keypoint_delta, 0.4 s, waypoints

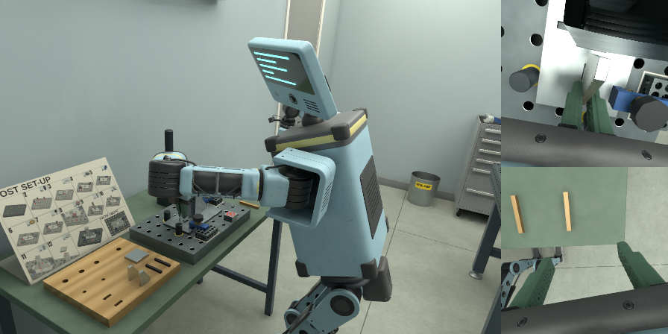R 178 515 1610, -14 99 4, 33 0 95, 79. L -216 654 1185, 10 98 17, 87 0 -48, 8. Base. Camera 719, 2 35 94, 100 -6 0

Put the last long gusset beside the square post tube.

R500500500 L503507504492500503504499495 B500500500
